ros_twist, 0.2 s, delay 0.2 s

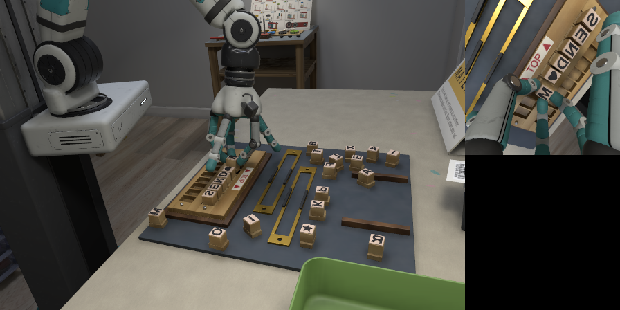R 434 -132 55, -15 -19 -97, -81 59 1, 20, tips 0 -19 146, 108 -35 134, 11 16 147, -10 13 146, -108 -35 134. Base. Camera 523 -822 408, -12 89 -45, 99 8 -10

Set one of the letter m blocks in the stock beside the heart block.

twist: {linear: {x: 0.006, y: 0.002, z: -0.009}, angular: {x: 0.12, y: -0.12, z: 0.00}}
gripper: {position: 0.018}
thumb: {thumb_x: 0.000, thumb_y: 0.000, thumb_z: 0.000}
index: {index_x: 0.000, index_y: 0.000, index_z: 0.000}
middle: {middle_x: 0.000, middle_y: 0.000, middle_z: 0.000}
ring: {ring_x: 0.000, ring_y: 0.000, ring_z: 0.000}
little: {little_x: 0.000, little_y: 0.000, little_z: 0.000}
cmd_vel: {linear: {x: 0.000, y: 0.000}, angular: {z: 0.00}}
